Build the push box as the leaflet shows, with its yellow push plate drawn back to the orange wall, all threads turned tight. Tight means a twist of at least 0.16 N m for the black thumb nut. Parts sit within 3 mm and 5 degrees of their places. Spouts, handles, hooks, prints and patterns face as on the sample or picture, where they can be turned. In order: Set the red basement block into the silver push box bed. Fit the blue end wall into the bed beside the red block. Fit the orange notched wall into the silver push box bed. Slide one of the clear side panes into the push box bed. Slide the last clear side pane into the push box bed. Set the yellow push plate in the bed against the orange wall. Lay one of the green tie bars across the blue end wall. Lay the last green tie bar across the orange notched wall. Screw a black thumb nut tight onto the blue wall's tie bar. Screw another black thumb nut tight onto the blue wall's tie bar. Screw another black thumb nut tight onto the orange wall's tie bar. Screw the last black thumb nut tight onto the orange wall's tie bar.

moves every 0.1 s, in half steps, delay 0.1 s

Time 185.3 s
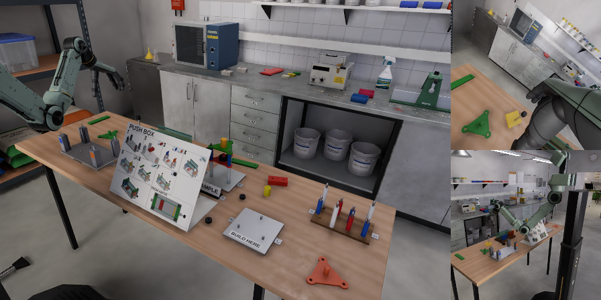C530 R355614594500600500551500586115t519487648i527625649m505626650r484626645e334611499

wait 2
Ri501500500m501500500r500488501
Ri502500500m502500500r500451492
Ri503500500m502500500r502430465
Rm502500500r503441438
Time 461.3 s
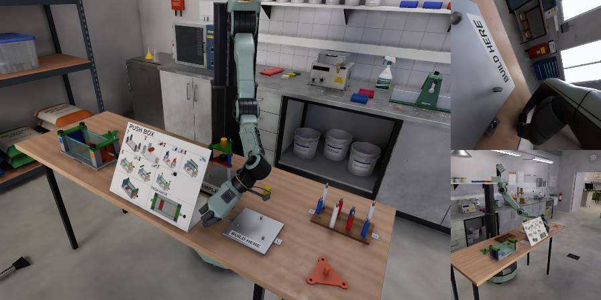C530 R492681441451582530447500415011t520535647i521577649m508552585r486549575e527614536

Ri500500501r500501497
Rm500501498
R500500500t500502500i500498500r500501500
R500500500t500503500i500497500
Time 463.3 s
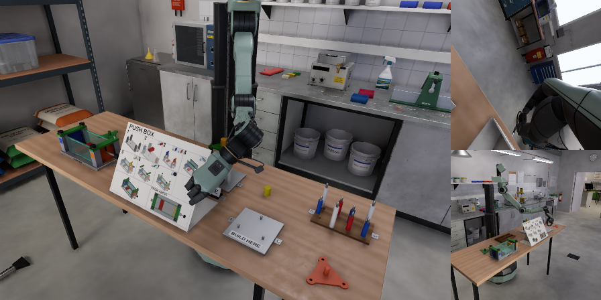C530 R481644430452583527451499413009t519536648i521576650m509553580r486550572e523607527

R424448552500492502500t501506499i500494499m500500498r500500498
R426454560500492502500t501507499i500493498m500501498r500501497
R426458566500492502500t501508498i501492498m500501497
R428460570500492504500r500501498
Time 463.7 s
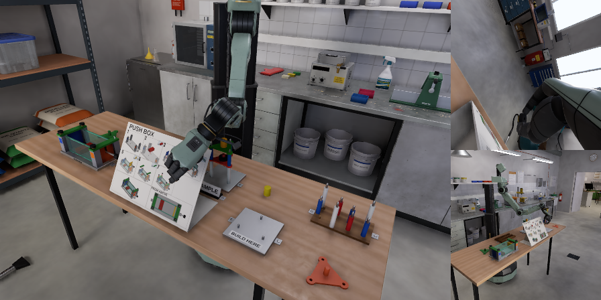C530 R462631443449583522458498409009t519536649i521575650m509554578r486551569e513615538

R428464572498492504500t501510498i501492498
R428464572498492502500t502509498m500500499
R428466572500494502500
R428466572500494502500
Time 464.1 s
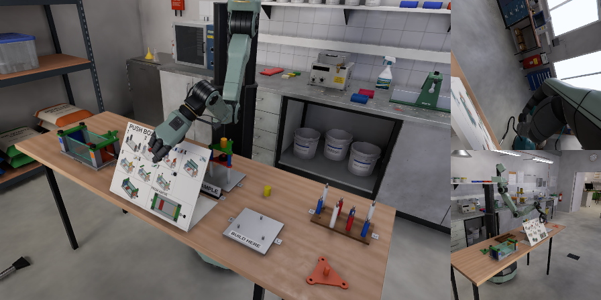C530 R446623459446583517464496407009t519536649i521576650m509554576r486551568e506621548

R428466574500492502500
R430466574502492502500
R430466574502494500500
R430468574502494500500
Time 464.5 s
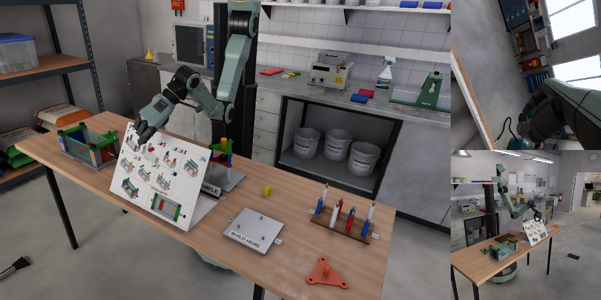C530 R430615476445582513470495405009t520536649i521576650m509554576r486551568e498623555

R430470576502492500500
R430470576502492500500
R430472578502494500500
R430480580502494498500
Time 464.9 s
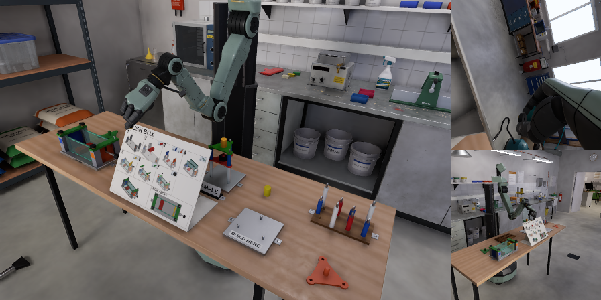C530 R414609493444582511476496403009t520536649i521576650m509554576r486551568e488623561

R432492582504492498500
R434506582504492500500
R436518582502492500500
R440530582502492500500
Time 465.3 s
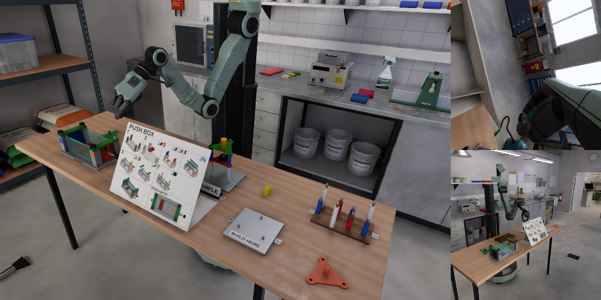C530 R400610511444582509483498402009t520536649i521576650m509554576r486551568e480623570

R444540582502492500500
R446550580502494500500
R450558576502494500500
R454562572502492502500
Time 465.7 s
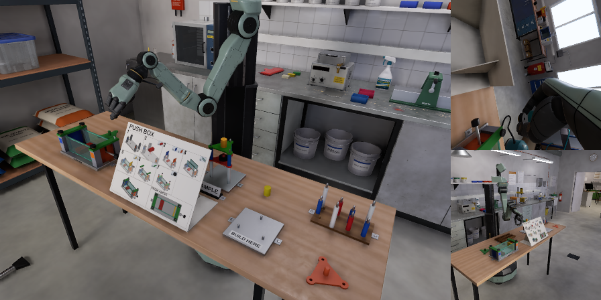C530 R387621529444583506488500401009t520536649i521576650m509554576r486551568e479626582

R456562572500492502500
R460564568500494500500
R462564560500494500500
R470566550
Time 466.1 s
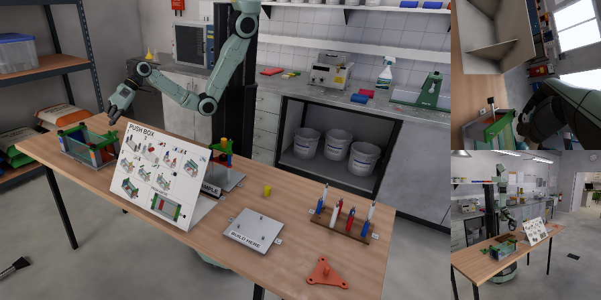C530 R378635544443582503494499400009t520536649i521576650m509554576r486551568e480628590

R478566538502496502500
R488556520
R496540506
R500522502
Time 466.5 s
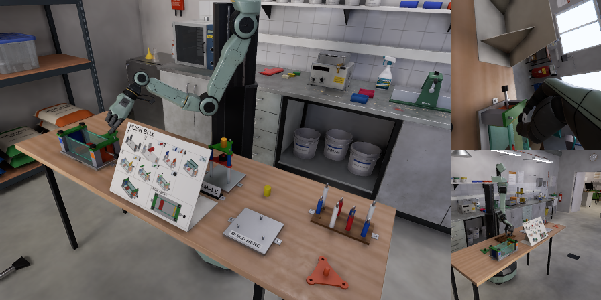C530 R375647549443582502496500400009t520536649i521576650m509554576r486551568e483629593

R502506500
hold
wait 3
R500500500
hold
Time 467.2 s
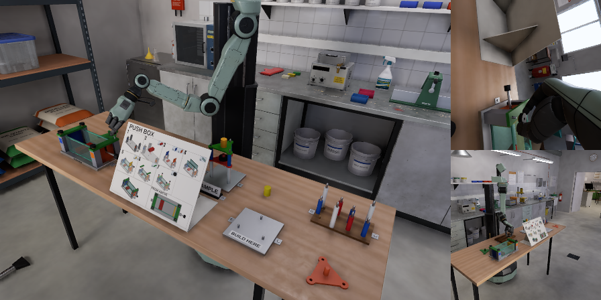C530 R375648549443582502496500400009t520536649i521576650m509554576r486551568e483629593

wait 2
R502502500498500502500
R502506500496500504500
R502506500496500504500
R502506500496500504500
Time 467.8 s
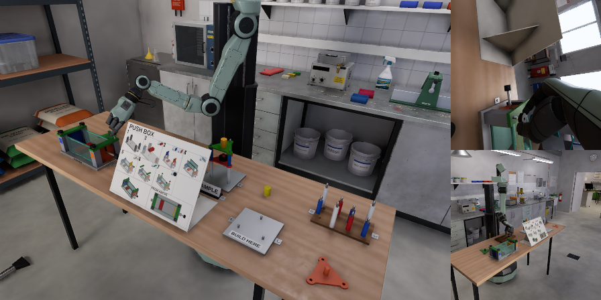C530 R375649549441581501496498400009t520536649i521576650m509554576r486551568e485630594

R502506500
R502508500
R500508500
R500508500
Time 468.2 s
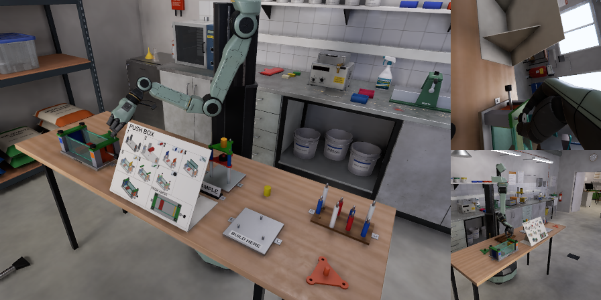C530 R375651549440580500496497400009t520536649i521576650m509554576r486551568e486631594

R500508500
R502508500
R502508500
R500508500
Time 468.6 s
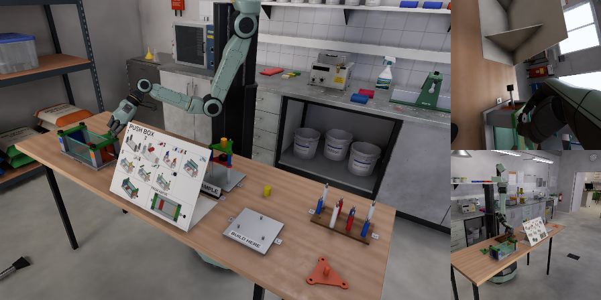C530 R375652549440580500496497400009t520536649i521576650m509554576r486551568e487631594

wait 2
Rt501507499i501494499
R500500500t500502500i500498500
R500498500t500499500i500501500
R500498500500500498500
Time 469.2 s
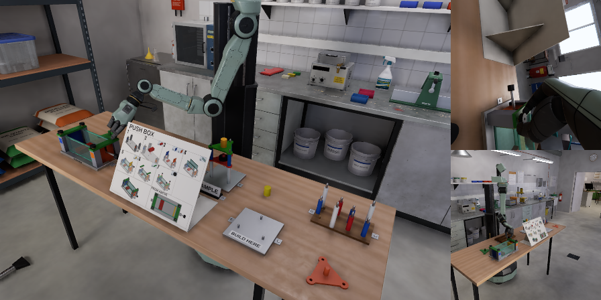C530 R375653549440580500496497400010t519536649i521577650m509554576r486551568e487631594

R498500500500500494500t500499500
R496502500500500486500i500501500
R494500500500500476500t500497500i499503500
R494496500500500470500t501497500
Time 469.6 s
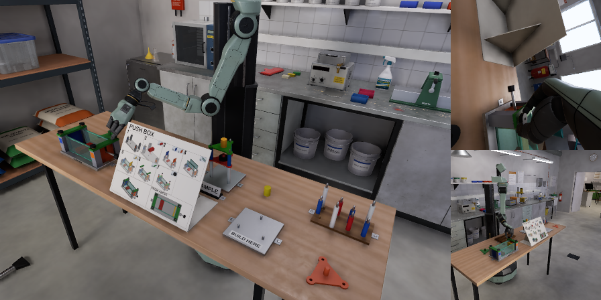C530 R375653549449586500496497400013t519534649i520578650m509554576r486551568e481629593

R492494500500500466500i500502500m500500501r500499501
R492494500500500464500m500499506r500498506
R492494502500500462500t500499500m500498509r500497508
R492496502500500462500m499498509r500498508
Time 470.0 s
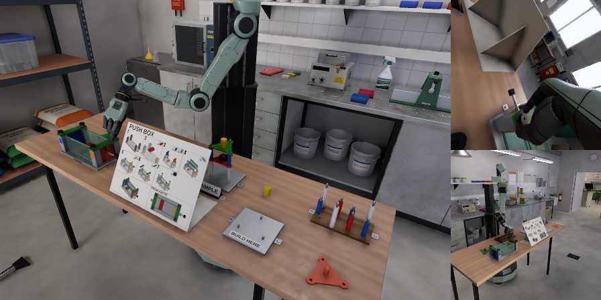C530 R374653549474597500495499400015t520532649i520581650m509552582r486549573e467621592

R492498500500500466500m499500506r500499506
R492498500500500470500
R494498500500500476500m500501503
R498496500500500484500r500500501
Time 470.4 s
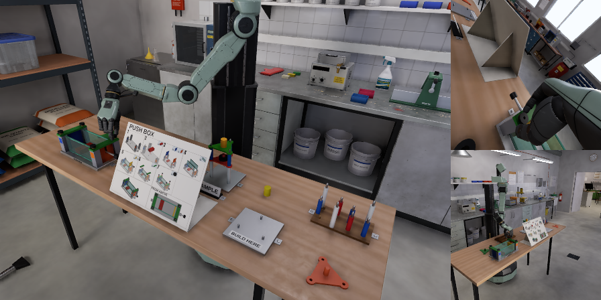C530 R374653549495600500495500400016t520531649i521581650m508552587r486548579e457613591

R500494506
R498494514
R486496522
R474498530
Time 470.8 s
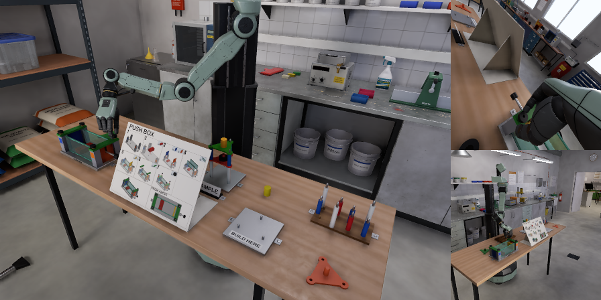C530 R373651551500600500495500400018t520531649i520585651m508553589r486548580e453609592

R482500542i500496499
R506502548i501493499
R536502534i501491498
R556500506i501493499
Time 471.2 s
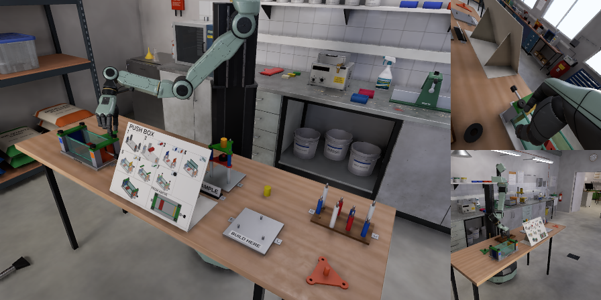C530 R372652560500600500494500400016t520531649i520579650m508553589r486548580e454611596

R544500474
R518500454i500501500
R486502458i500503501
R462502474i499504501
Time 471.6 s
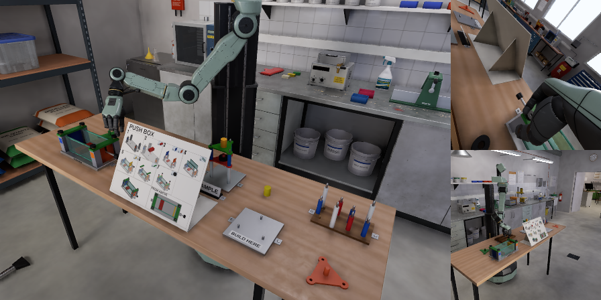C530 R377651552500600500495500400015t520531649i521578649m508553589r486548580e457613593

R456500500
R460502526i499500500
R482500542
R508500548i500495499
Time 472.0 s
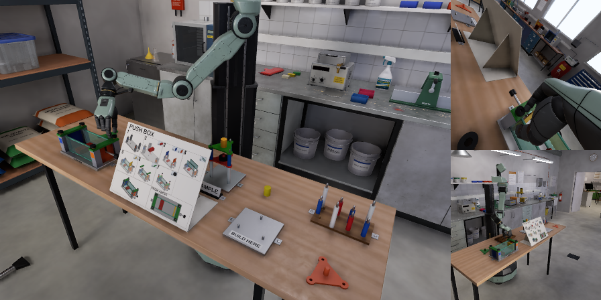C530 R370651555500600500495500400019t520531649i519587651m508553589r486548580e451608594

R536502534i501493499
R556502508i501492499
R548502474i500499499
R520500456
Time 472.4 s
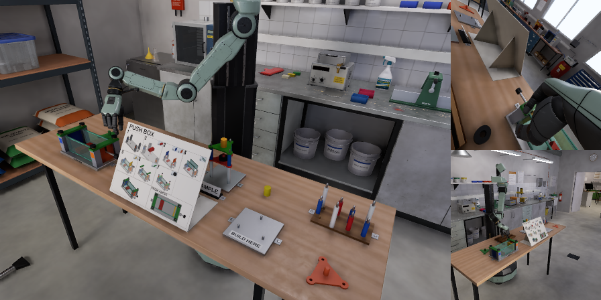C530 R378651557499600500495500400015t520531649i520578650m508553589r486548580e458614595

R486502458i500502500
R462502476500500498500
R456500502i499503501
R462502526i499501501
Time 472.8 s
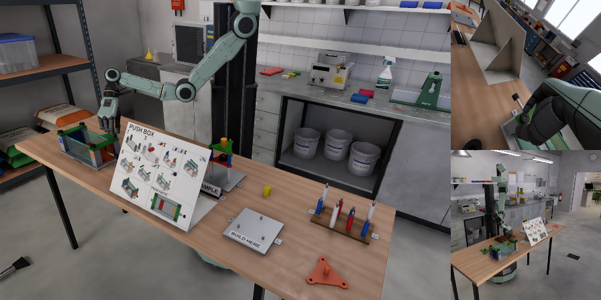C530 R374651551501600500495500400017t520531649i521582650m508553589r486548580e455611592

R482502542i499498500
R506500548i500495500
R536502534i501493499
R554504510i501494499
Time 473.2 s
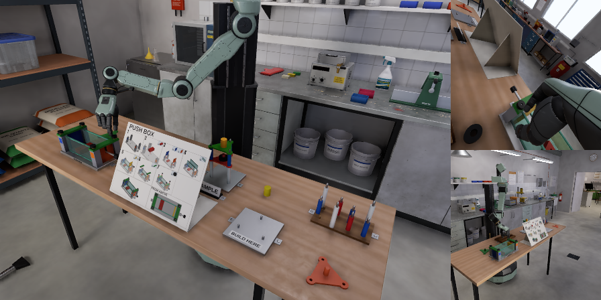C530 R371651559500600500494500400017t520531649i520583651m508553589r486548580e451608595

R546504476
R520500456i500501500
R486502458
R462502476i500503500
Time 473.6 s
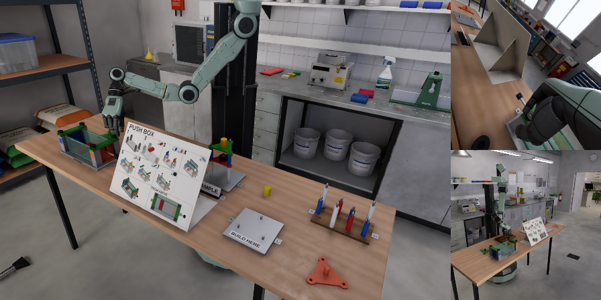C530 R378651553500600500495500400015t520531649i521579650m508553589r486548580e458614594

R456502504i499502500
R458504520i499500500
R470504482
R486502440i500497500
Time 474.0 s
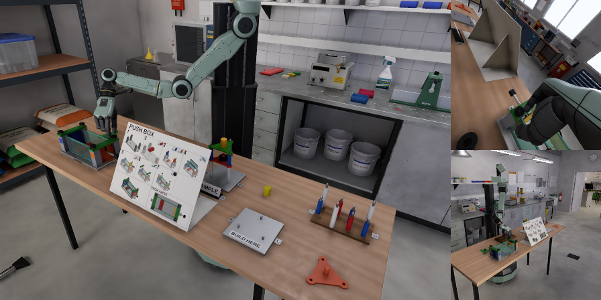C530 R369652551501600500495500400017t520531649i520582650m508552589r486548580e449606592

R514500460
R542500504
R552500504
R550500488
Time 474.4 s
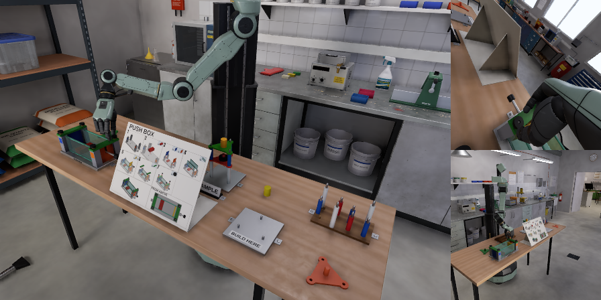C530 R375652546500600500495500400021t516527649i520581650m508552589r486548580e455611590

R534502518t505505500
R512504558
R482500540t500501500
R460500502
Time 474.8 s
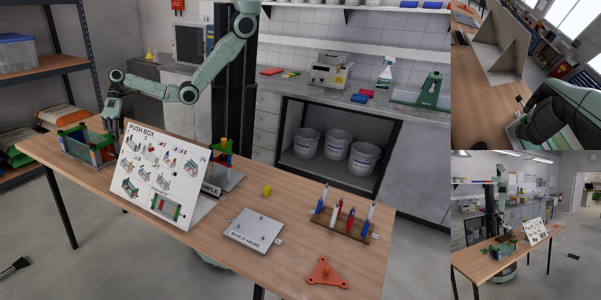C530 R379652552500600500495500400016t520532649i520581650m508552589r486548580e458614592

R454500502
R452500516
R464500480i500495499
R484498440i500495499
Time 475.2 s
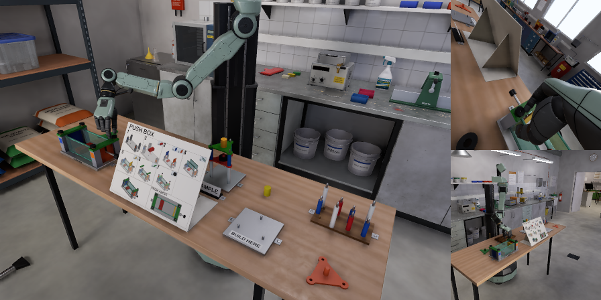C530 R368652550501600500495500400017t520531649i520582650m508552589r486548580e449606592

R518498462i500499500
R544500502
R552500500
R548500486t504502500
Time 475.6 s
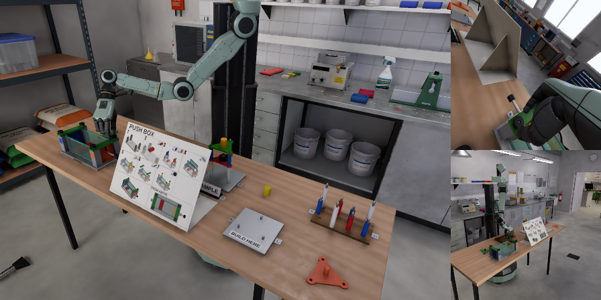C530 R375652546500600500495500400020t516527649i520581650m508552589r486548580e454611590

R532504520t505505499
R512504558
R484500540t501501500
R462500500t499499500
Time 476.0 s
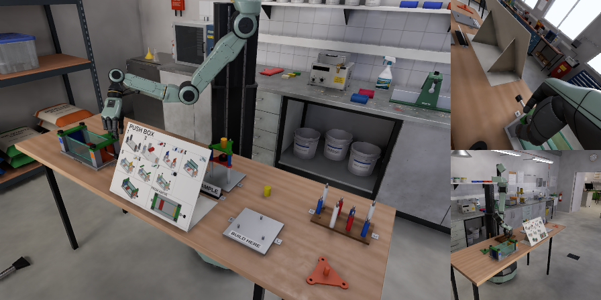C530 R378652552500600500495500400016t521532648i520582650m508553589r486548580e457613593

R452500500
R452500514i499498499
R466500480i500495499
R484498442i500495499
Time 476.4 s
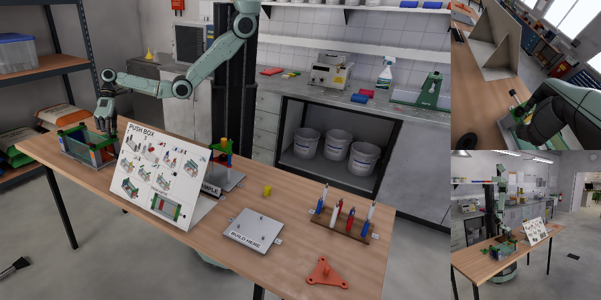C530 R368652550501600500495500400017t520531648i520582650m508552589r486548580e449606592

R516498462i500499500
R544500502
R552500500
R548500478
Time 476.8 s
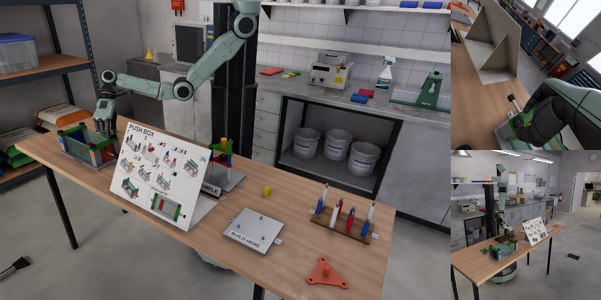C530 R375652546500600500495500400020t517528649i520581650m508553589r486548580e455611590

R528502476t504504500
R510504486t503506500
Rt502504500
Rt500503500
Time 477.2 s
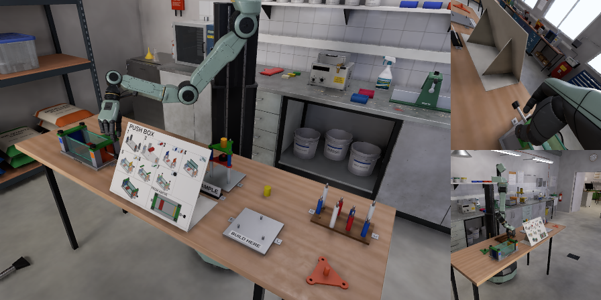C530 R379652543500600500495500400015t521532649i520581650m508553589r486548580e457613589

Rt499500500
Rt499498500
Rt498498500
R500498500
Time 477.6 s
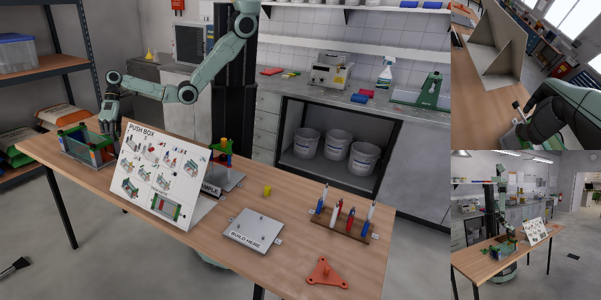C530 R379652543500600500495500400015t520532649i520581650m508553589r486548580e457613589

hold
hold
R500500500
Rt499499500
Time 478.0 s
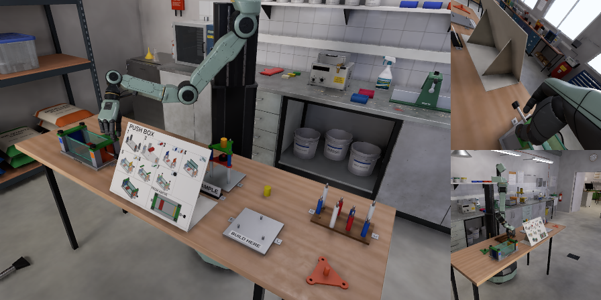C530 R379652543500600500495500400016t520532649i520581650m508553589r486548580e457613589

R502500522
R504500564
R494500564
R472500516
